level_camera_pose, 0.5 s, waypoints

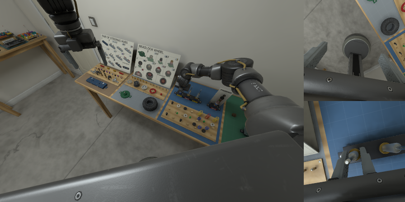R 258 658 589, 21 90 39, 88 0 -47, 24. L -264 262 384, 0 100 0, 98 0 20, 110. Base. Camera 722, 0 81 58, 100 0 0
R565664397521590539588500453024 L434566346500600500598500520110 B500500500

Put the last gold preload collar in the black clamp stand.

R564670397520590539588500453015
